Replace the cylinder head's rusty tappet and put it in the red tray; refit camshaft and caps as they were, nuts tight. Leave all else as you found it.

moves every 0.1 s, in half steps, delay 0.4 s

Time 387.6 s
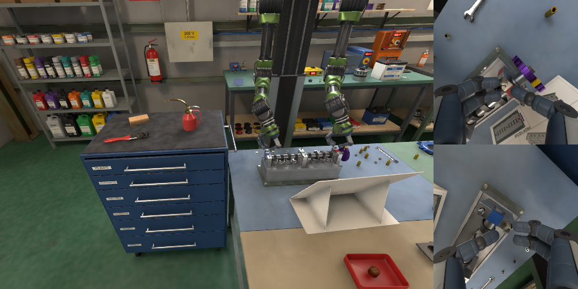C533 R563656477501600499431501573019t500482630i512518631m488517631e568586574 L656656482500600500570500429015t500516628i512483631m488486629e674585574

hold
R501496503 L501496503
R501486503500502500500 L501488503500502500500
R503476506500504500500t500498500i500502500m500502500 L499476506500508500500t500503500i500498500m500497500
R515468526500508500500 L489468526500518500500
R531468553500514500500 L476468549500528500500t500502500
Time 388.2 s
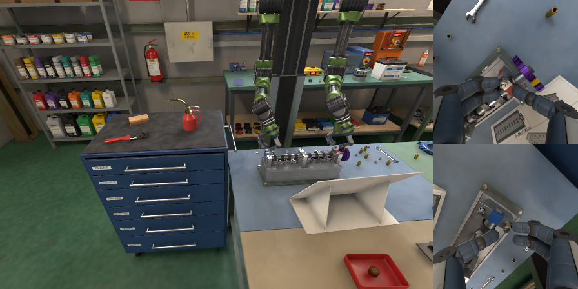C533 R563656477500600500431500573019t500482630i512517630m488517631e568586574 L656656482499600501570501429017t500518629i512483631m488484630e674585574

R546478579500516500500 L462478575498534499500
R555492596500518500500 L454492594500536500500
R559508602500518500500 L451510601500538500500
R557522601500518500500 L451524599500538500500
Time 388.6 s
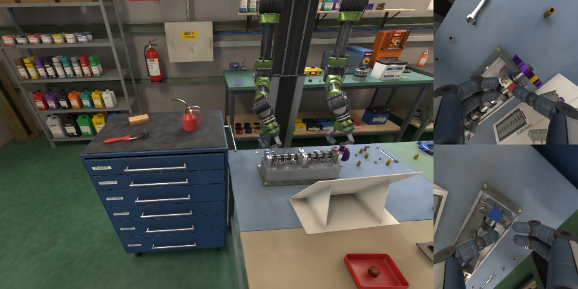C533 R563653478500600500433500574021t500480630i512519630m488519631e568586576 L655653483499600501567501426021t500519629i512481631m488482630e675586575

R549542594500516500500 L456546590499532502500
R542562586500512500500 L463564582501524503500
R534580575500508500500 L471582571501518503500
R528592567500506500500 L477590560502514501500
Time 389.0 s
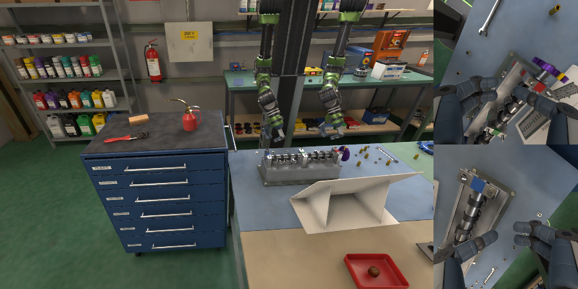C533 R572651493500600500441500581022t500480630i512519630m488519631e570585593 L648651497500600500550500413022t500520629i512481631m488481630e680586587

R522598560500506500500 L480596555500512500500
R521602559500506500500 L481598553500512500500
R521602559498506499500 L481600553499512502500
R521598559498506499500 L483596552501512503500
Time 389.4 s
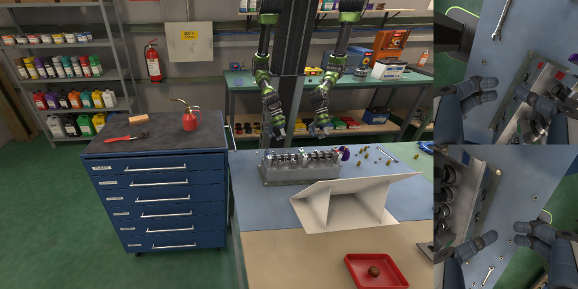C533 R580660508500600500447500585022t500480630i512519630m488519631e568582606 L641661511500600500535500406022t500520629i512481631m488481630e686586594

R517582548498506499500 L485580544501510503500
R512560536 L488560535
R507534520 L492534519500504500500
hold
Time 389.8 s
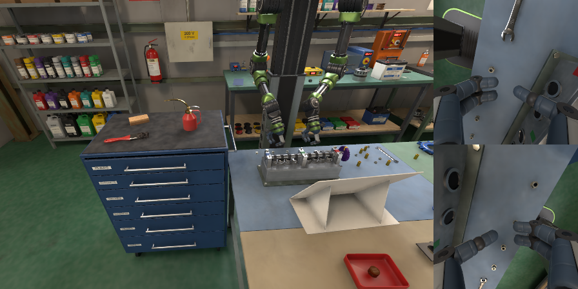C533 R583675517499600500450499587022t500480630i512519630m488519631e565582609 L638676520501600500529500404022t500520629i512481631m488481630e687586594

hold
hold
hold
hold
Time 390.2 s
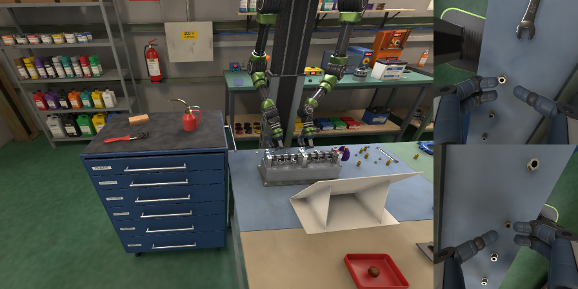C533 R586690525500600500453500588022t500480630i512519630m488519631e562582608 L635690527500600500523500403022t500520629i512481631m488481630e685586591

hold
R500500500
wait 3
R502514501 L498514504
R503528504 L496528503
R503534504 L495534502
R502530501 L496530500
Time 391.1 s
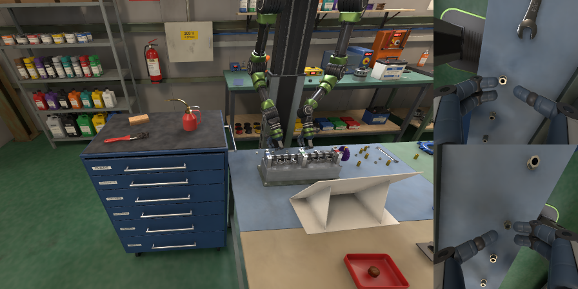C533 R586690525500600500453500588022t500480630i512519630m488519631e562582608 L635690527500600500523500403022t500520629i512481631m488481630e685586591

R502524501 L497524501
R500522500 L501520503
L501512503
R499506502 L501506503
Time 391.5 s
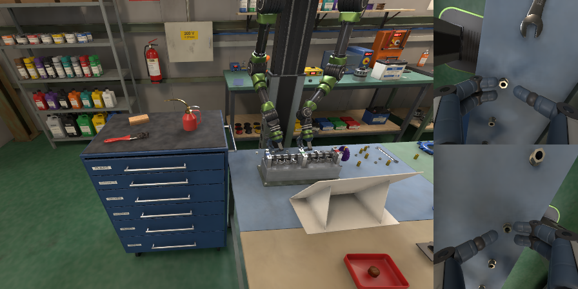C533 R587694526500600500453500588022t500480630i512519630m488519631e563583605 L635694527500600500523500403022t500520629i512481631m488481630e683586589

hold
Rt500504500i500496500m500496500 Lt500496500i500504500m500504500
Ri500495500m500495500 Li500505500m500505500
Rt500505500m500495500 Lt500495500i500505500
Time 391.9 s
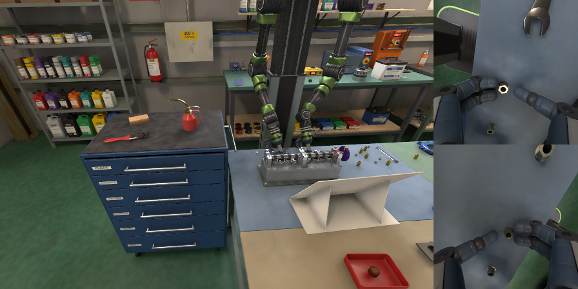C533 R587698525500600500453500588022t500480629i512519630m488519631e563583602 L635698528500600500523500403022t500520629i512481631m488481630e681586587

Rt500504501i500495500m500495500 Lt500496500i500505500m500505500
Rt500504501i500495500m500495500 Lt500496500i500505500m500505500
Rt500504501i500495500m500495500 Lt500496500i500505500m500505500
R501502503t500505500i500495500m500495500 Lt500496501i500505500m500505500
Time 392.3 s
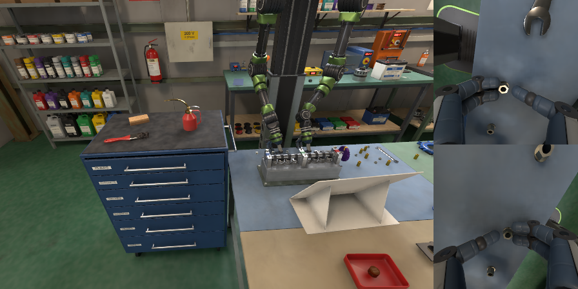C533 R587698525500600499453501588017t500483629i512517630m488517631e563583603 L634698528500600500523500403017t500517629i512483631m488483630e681586587

Rt500505500i500495500m500495500 Lt500501501i500500499m500505500
Rt500499500i500495500m500494500 Lt500500499i500501498m500501499
Ri500494499m500499499 Lt500497498i500503498m500502498
Rt500502499i500498499m500498498 Li500503499m500500498
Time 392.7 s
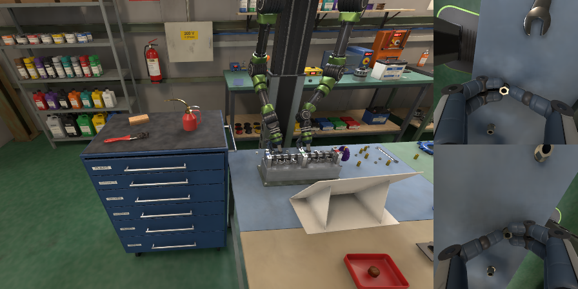C533 R587698525500600499453501588006t500488629i512511631m488511631e563583603 L634698528500600500523500403006t500512629i512489631m488489631e681586587

Rt500505498i500498498m500498498 Lt500497499
Rt500506498i500497498m500496498 Lt500498499m500501499
Ri500497498
hold
